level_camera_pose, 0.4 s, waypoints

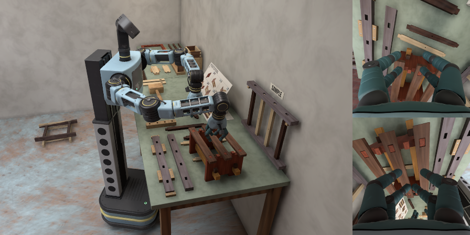R 184 775 1071, -3 98 22, -99 0 -13, 35, tips 18 -25 131, 19 25 131, -19 8 131, -19 -8 131. L 100 791 1318, -2 100 -2, 87 2 50, 41, tips 19 30 130, 19 -27 130, -19 -27 130, -19 27 130. Base. Camera 1010, 0 53 85, 100 0 0
R546694518497598522401500487035t500500500i500500500m500500500r500500500 L525698579498600498587502550041t500500500i500500500m500500500r500500500 B500500500

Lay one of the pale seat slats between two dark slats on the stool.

R546694518497598522401500487034m500501500r500501501 L526703619498600498574502568051t500504501i500494501m500493502r500507501
